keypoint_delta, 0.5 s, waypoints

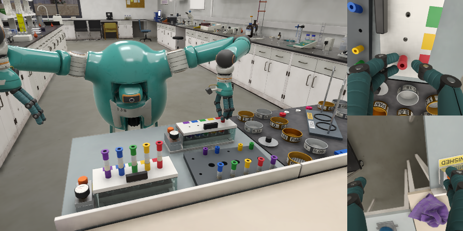R -455 290 603, 0 100 -1, 99 0 15, 126, tips 0 -75 146, 12 74 147, -12 74 147. L 209 410 906, 3 100 -5, -35 6 93, 20, tips 0 19 145, 12 -18 146, -12 -18 146. Camera 527, 0 41 91, 100 -1 0

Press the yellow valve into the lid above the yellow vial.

R500501499500499502500500502 L516475467499500504502500495t500500500i500499500m500500500
